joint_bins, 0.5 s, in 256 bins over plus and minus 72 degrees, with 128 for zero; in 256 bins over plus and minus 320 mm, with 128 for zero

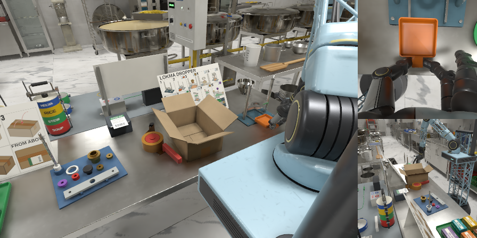R joints 48 44 -9 125 -86 -21 125, 433 -425 853, 33 -1 -95, -2 -100 1, 22, tips 0 -23 175, 30 100 175, 0 21 177, -30 98 175. Torso joints 589. Camera -86 406 1470, 74 -37 -56, -46 -89 -3

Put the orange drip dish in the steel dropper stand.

130 130 126 124 121 126 133 12 128 128 128 128 128 128 128 128 128 128 128 128 128
